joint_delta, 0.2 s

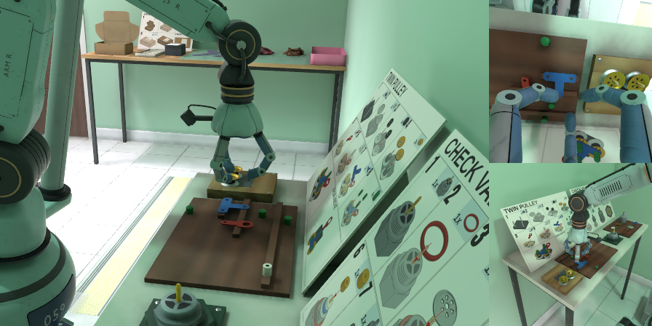R joints -21 -3 111 -5 60 -50, 371 131 67, 0 2 -100, 30 95 2, 39, tips 0 -28 132, 24 14 133, -24 14 133. Torso joints 72. Base. Camera 598 -665 397, -24 91 -34, 96 27 3

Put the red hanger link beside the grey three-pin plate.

R582511481513504438499i500499500m500500500 B500500500
